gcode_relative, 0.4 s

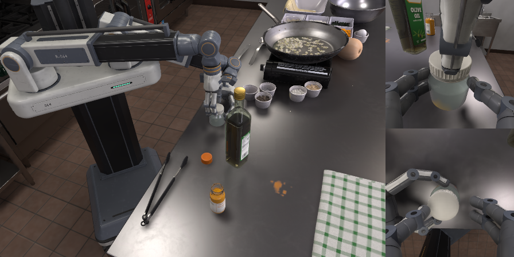R 413 417 992, 3 5 -100, 75 -66 -1, 57, tips 0 -37 145, 12 36 146, -12 37 147. L 400 428 937, 73 -62 -29, -65 -76 0, 52, tips 0 34 145, 12 -34 146, -12 -35 146. Camera 1187 80 1664, -70 22 -68, 36 93 -7

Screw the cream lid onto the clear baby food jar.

T1 G91 G1 X48.6 Y-37.0 Z-4.7 A10.9 B-7.5 C-0.2 S65.1
T1 M100 (thumb) 0.0 -1.1 0.0
T1 M100 (index) 0.0 1.1 0.0
T1 M100 (middle) 0.0 1.3 -0.2
T2 G91 G1 X53.0 Y37.9 Z7.8 A-0.3 B-0.2 C11.8 S36.9
